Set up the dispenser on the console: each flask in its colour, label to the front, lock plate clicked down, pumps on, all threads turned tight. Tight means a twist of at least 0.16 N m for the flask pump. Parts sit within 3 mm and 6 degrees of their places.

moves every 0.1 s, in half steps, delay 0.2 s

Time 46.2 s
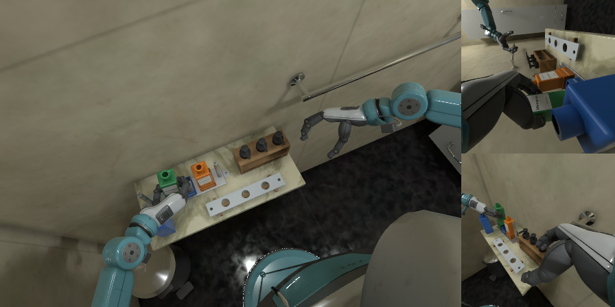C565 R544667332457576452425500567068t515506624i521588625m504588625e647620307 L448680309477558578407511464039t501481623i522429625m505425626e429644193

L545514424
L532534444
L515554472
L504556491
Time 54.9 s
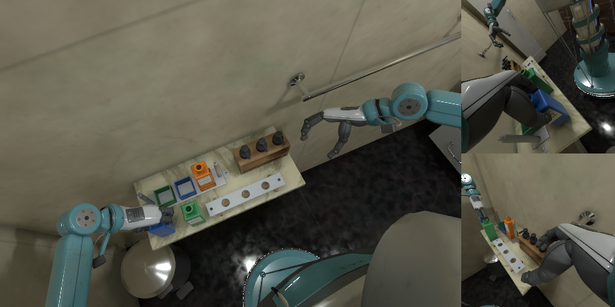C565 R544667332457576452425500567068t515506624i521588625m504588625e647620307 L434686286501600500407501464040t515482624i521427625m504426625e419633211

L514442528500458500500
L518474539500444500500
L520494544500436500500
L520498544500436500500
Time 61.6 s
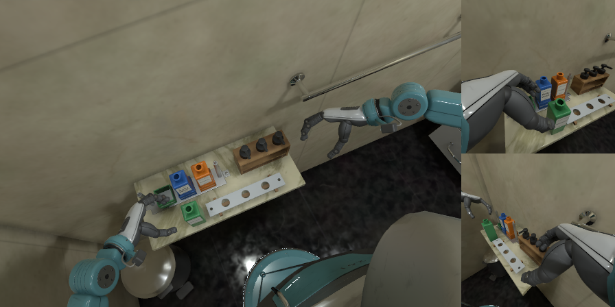C565 R544667332457576452425500567068t515506624i521588625m504588625e647620307 L446677290561577522534500406067t515495624i521412626m504412626e427637184

L543554517
L535542511
L523528508
L512514503
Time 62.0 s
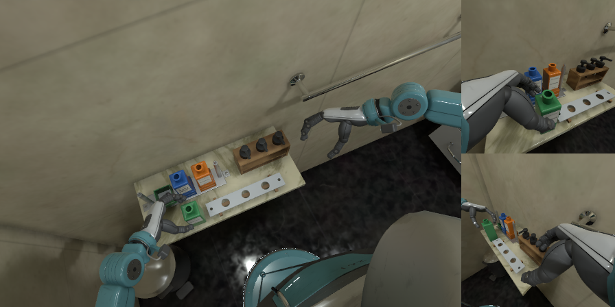C565 R544667332457576452425500567068t515506624i521588625m504588625e647620307 L456689293561576522534500406067t515495624i521412626m504412626e433646188

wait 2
L500500500
Lt500498500i500502500m500503500
Lt500495500i500504500m500505500
Li500504500
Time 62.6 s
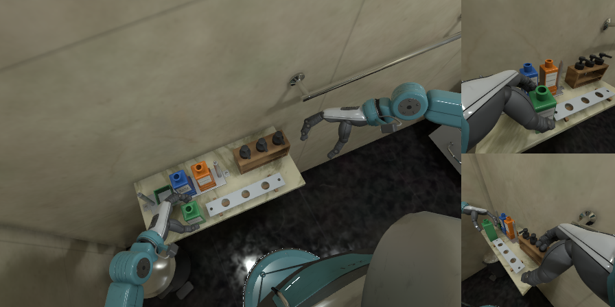C565 R544667332457576452425500567068t515506624i521588625m504588625e647620307 L457690294561577522534500406066t515494624i521413626m504413626e434647188

Lt500496500i500504500m500505500
Lt500496500i500505500m500506500
Lt500496500i500505500m500506500
Lt500496500i500505500m500506499
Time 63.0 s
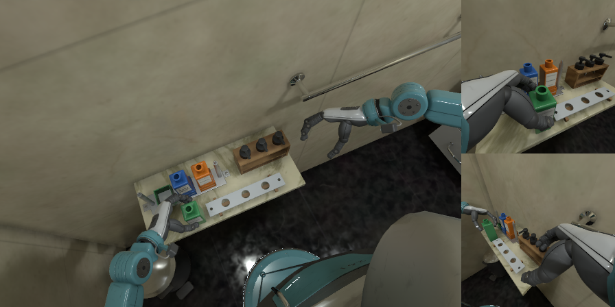C565 R544667332457576452425500567068t515506624i521588625m504588625e647620307 L457690294561577522534500406055t515489625i521418626m504419626e434647188

Lt500496500i500505500m500506499
Lt500496500i500505500m500503500
Lt500496500i500505500m499500500
Lt500500499i500506500m500499500
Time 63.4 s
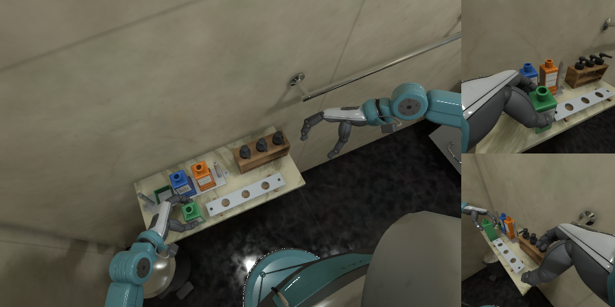C565 R544667332457576452425500567068t515506624i521588625m504588625e647620307 L457690294561577522534500406044t515484625i521425626m504425626e434647188

Lt500496499i500503499m500503499
Lt501487498i500508498m500506499
Lt502477496i500513497m500508498
L500496500t502476495i499514497m500508498
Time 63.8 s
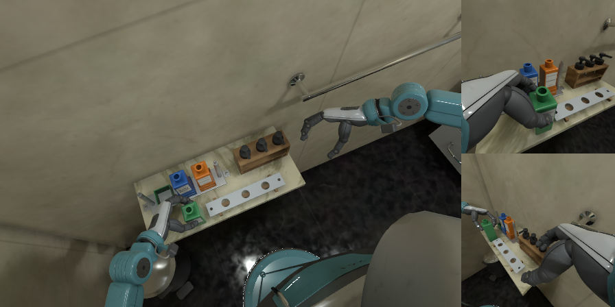C565 R544667332457576452425500567068t515506624i521588625m504588625e647620307 L457690294561577522534499406042t515484624i521427625m504426625e434647188

L500482500t502476495i499515497m500509498
L497460501502500501500
L491436500
L477422498
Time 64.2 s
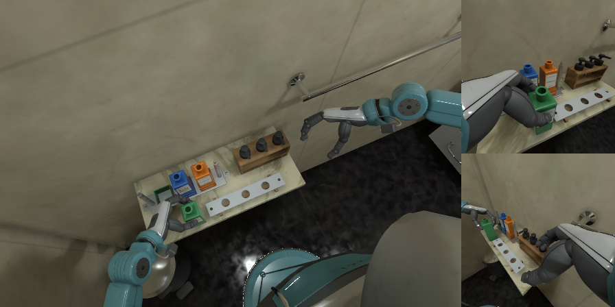C565 R544667332457576452425500567068t515506624i521588625m504588625e647620307 L457687294561577522534500406040t515482624i521427625m504427625e433646188

L446440498500498500500
L419468501
L414488516500496500500
L425496536500496500500
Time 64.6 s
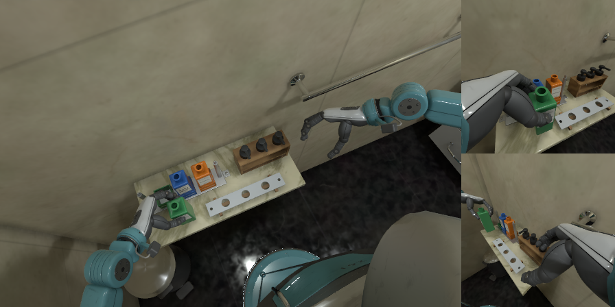C565 R544667332457576452425500567068t515506624i521588625m504588625e647620307 L444675294560577523535500406040t515483624i521427625m504427625e426638187

L444500556500496500500
L462502566
L475508557500498500500
L484512541
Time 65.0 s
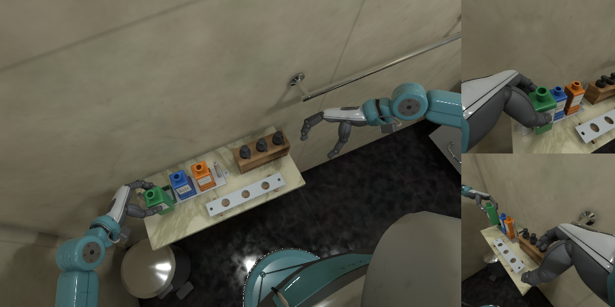C565 R544667332457576452425500567068t515506624i521588625m504588625e647620307 L433675304560577524537500407040t515483624i521427625m504427625e425641199

L493508521
hold
hold
hold
